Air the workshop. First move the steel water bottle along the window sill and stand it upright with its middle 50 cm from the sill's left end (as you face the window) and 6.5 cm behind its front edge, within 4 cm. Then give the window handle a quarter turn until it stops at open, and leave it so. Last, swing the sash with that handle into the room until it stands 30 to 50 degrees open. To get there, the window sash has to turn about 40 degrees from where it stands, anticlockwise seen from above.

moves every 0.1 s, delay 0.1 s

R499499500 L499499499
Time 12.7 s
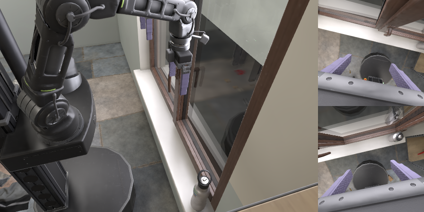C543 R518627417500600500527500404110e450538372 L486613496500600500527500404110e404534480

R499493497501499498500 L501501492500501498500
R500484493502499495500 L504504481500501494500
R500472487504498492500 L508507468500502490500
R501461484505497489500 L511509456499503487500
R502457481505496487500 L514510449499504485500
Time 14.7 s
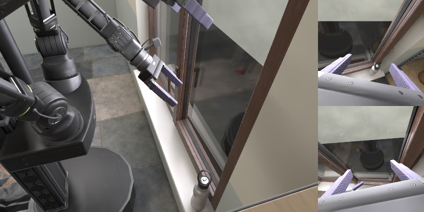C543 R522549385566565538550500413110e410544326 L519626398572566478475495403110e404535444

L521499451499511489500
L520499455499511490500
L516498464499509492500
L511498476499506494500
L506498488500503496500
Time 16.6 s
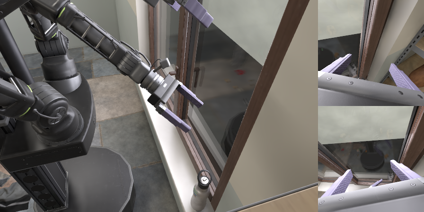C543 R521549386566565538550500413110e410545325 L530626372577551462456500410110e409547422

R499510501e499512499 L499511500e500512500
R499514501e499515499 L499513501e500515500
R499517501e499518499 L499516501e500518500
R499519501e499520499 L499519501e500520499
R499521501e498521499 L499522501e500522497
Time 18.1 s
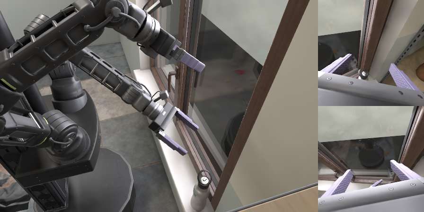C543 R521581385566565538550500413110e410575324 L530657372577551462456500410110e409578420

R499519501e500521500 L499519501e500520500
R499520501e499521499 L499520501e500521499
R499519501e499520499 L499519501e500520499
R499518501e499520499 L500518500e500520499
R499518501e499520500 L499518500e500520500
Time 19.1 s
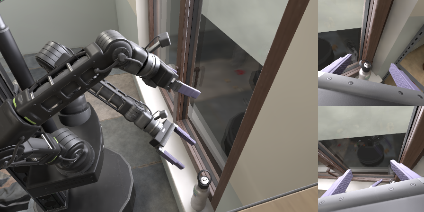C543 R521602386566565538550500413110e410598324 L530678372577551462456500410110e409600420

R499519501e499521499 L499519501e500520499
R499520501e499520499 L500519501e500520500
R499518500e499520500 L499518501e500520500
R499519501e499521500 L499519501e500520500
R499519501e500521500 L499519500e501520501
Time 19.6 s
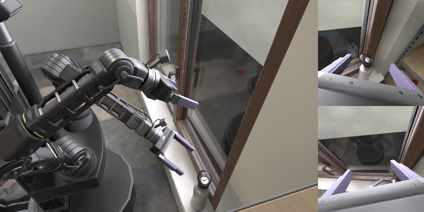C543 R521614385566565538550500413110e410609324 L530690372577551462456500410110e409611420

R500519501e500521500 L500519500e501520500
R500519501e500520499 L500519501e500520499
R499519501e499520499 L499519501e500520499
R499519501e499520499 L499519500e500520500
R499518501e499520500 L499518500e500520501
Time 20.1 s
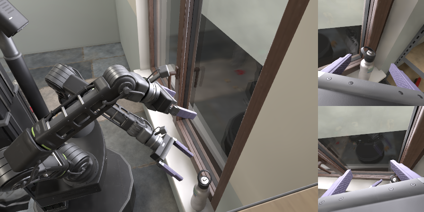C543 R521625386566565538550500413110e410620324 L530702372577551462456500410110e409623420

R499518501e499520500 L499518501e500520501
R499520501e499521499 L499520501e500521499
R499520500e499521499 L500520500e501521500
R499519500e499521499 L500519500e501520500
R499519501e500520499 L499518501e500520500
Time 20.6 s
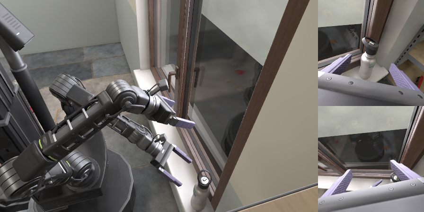C543 R521636386566565538550500413110e410631324 L530712372577551462456500410110e409634420

R499518501e500520500 L499518501e500520500
R499516501e500520501 L500517500e500519502
R500514501e501519501 L500514500e500518504
R500511501e501515501 L499510501e500513503
R499507501e500509500 L499507501e500508501
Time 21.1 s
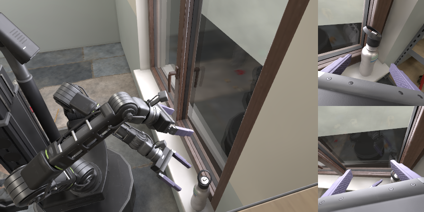C543 R521646386566564538550500413110e410642325 L530723372577551462456500410110e409644421

R499504501e499505499 L499504501e501505499
L500502501
hold
hold
L510507495500499500484
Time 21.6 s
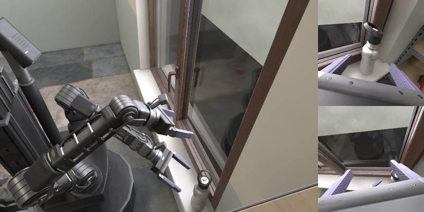C543 R521649386566565538550500413110e411645325 L530725372577551462456500410110e409647422

L521514489500497500500
L531520485499495500500
L537523484499494500500
L535523486500496499500
L529519489500497499460
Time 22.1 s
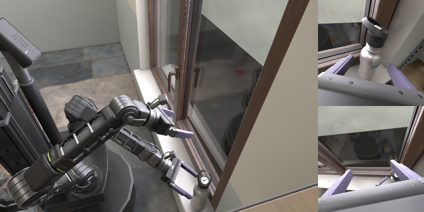C543 R521649386566565538550500413110e411645325 L543733366579551467462500408094e419658414

L521513492499498499460
L513508495499500500460
L506503498500500500460
L501501499500500499490
L500501500500500499490
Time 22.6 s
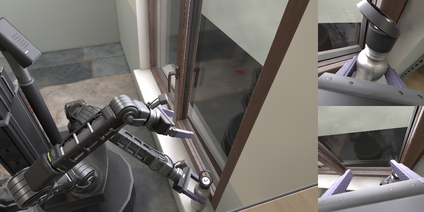C543 R521649386566565538550500413110e411645325 L553740362580551469465500406071e429668412

L499501500500500500490
hold
hold
hold
hold
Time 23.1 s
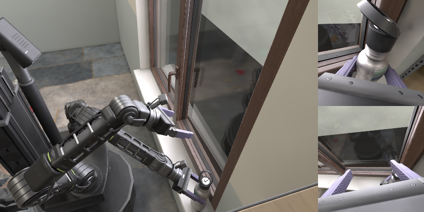C543 R521649386566565538550500413110e411645325 L553740361581550470465500406071e428668411

hold
L499497500
L499492500
L497484499
L496479498
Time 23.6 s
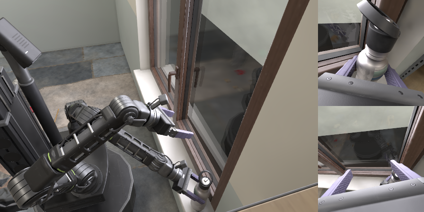C543 R521649386566565538550500413110e411645325 L553740362580551470465500406071e428667412

L496485499
L499493501
L499497500
hold
hold
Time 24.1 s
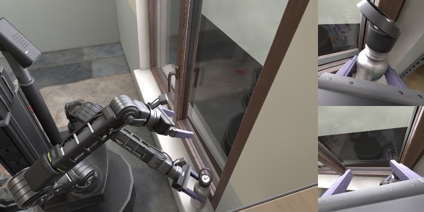C543 R521649386566565538550500413110e411645325 L552734361580551470465500406071e427664414

hold
hold
L499497500
hold
hold
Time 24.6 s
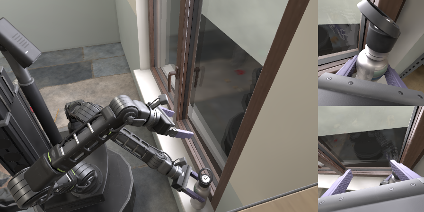C543 R521649386566565538550500413110e411645325 L552734361580551470465500406071e427664414

hold
L495497509500499500500
L489497520500498500500
L484496534500497499500
L482497545500496500500
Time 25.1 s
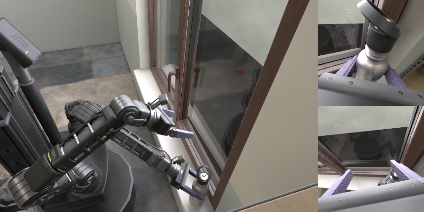C543 R521649386566565538550500413110e411645325 L551734364581551470466500406071e424662414

L481497550500496500500
L481498551500496500500e480486503
L482498551500496500500e483488504
R498499501500500499460 L483498551500497500500e487487507
R497501506501501498460 L483498552501497500500e490487510
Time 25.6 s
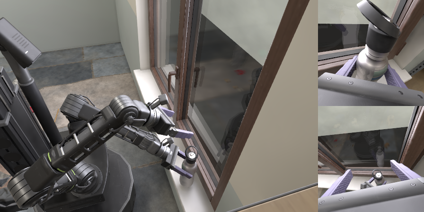C543 R521649386566565538550500413110e411645325 L540733392583551476472499404071e413653416

R496504513502502498460 L483498552501497500500
R495507520502502496500 L483498551500497499500
R493510525503502495500 L483498551500497499500
R492510527503502495460 L483498552500497500500e498489517
R492510528503502495460 L484498552e500489519
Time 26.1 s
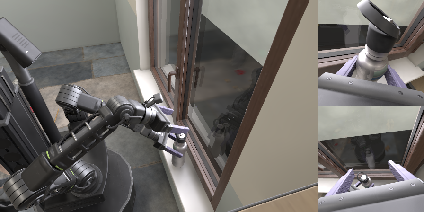C543 R520652394571559538547500412094e407645324 L531733420584550480477500403071e409646423

R493510528503502495460 L485499552500498500500
R493510527503502495467 L485499552501497500500
R492511528503501494500 L484498552500497500500
R492510528503501494500 L484498551500497500500e503491524
R492510528503500495500 L484499551500497500500e505494522
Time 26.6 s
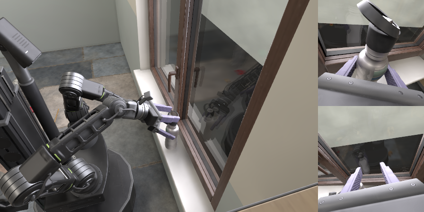C543 R516659409578550538544501410049e404644327 L523733449584551484481500402071e410639436

R492511527503500495500 L485499551500497499500e505494525
R492511528502500495500 L485499552500497499500e505494528
R492510528502499495500 L485499552500497500500e505495529
R492510528503498495500 L485498551500497500500e504497529
R491511527503498495500 L485499551e505498528
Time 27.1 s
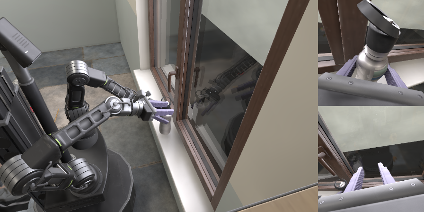C543 R513665425582540540544500410043e402641333 L515733477585551488486499401071e413635451

R491510527502497495500 L486499551501497500500
R492510528502497496500 L486499551501496500500
R492510528503497496500 L486500551500497500500e507502528
R491511527503496495500 L486500552500496499500e509504527
R491510527503495495500 L486501552500495499500e509506526
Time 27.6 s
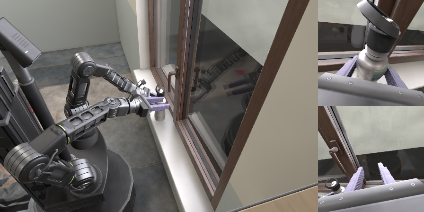C543 R509671441583531546548500412043e406637340 L508734506586551492491500400071e416635467

R491510528503495496500 L486501551500496500500e510508525
R492510528503495496500 L488502548501497500500e511509524
R491510528503495495500 L489503543501497500500e512510522
R491510528503494495500 L491505534
R490509527503494496500 L493506526
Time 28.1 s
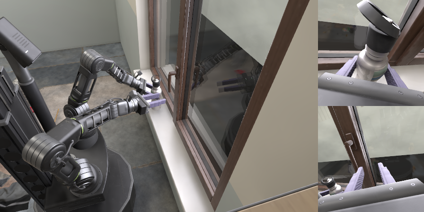C543 R505677455581523554555500417043e418634346 L502735531586551497497500400071e422640481

R491509525503494496500 L496506516
R492508523503495497500 L498505508
R494506516502496498500 L499504503
R496503510502497498500 L500503500500500500531
R498501504
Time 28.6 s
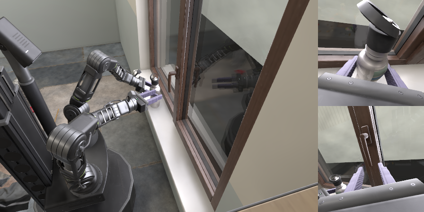C543 R500683470576514563564500423043e430633354 L499740542586551498498500400071e427644487

L499501499
hold
hold
R499499499
hold
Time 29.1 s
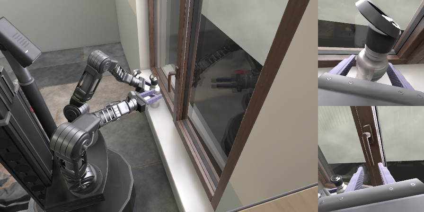C543 R500683471576512564565500424043e432633355 L499740542586551498498500400094e427644487

hold
hold
hold
hold
hold
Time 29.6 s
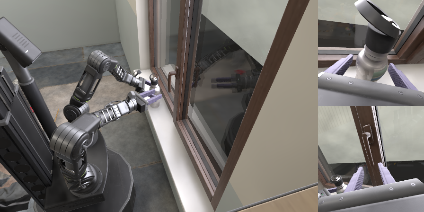C543 R500683471576512564565500424043e432633355 L499741542586551498498500400102e427644487

R500499498 L500499499
hold
R500499498
hold
hold
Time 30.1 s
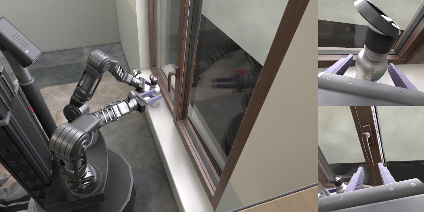C543 R500683471576512564565500424043e432633355 L499741542586551498498500400102e427644487

R508501507 L491494499
R517503516 L482488499
R525504522 L473483500e477487496
R529504525 L466479500e473486494
R528504525 L463478499e474487491
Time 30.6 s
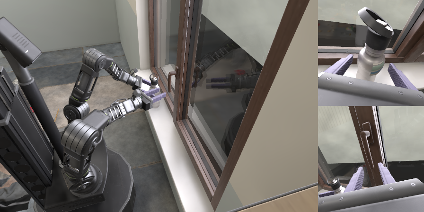C543 R507684477576513564565500424043e440635361 L492736542586551499498500400102e421640486

R524504521500500499460 L465479499e482491488
R518502515500500499460 L473483499
R511501509500500500460 L483489499
R505500504500500500461 L492494499
hold
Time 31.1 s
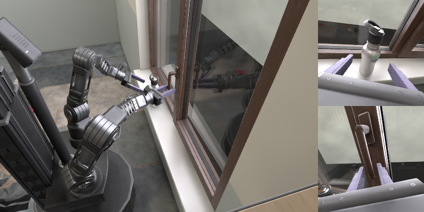C543 R520687487576513564564500423031e452640370 L476727542586551499498500400102e413636480

hold
hold
L499499500
hold
hold
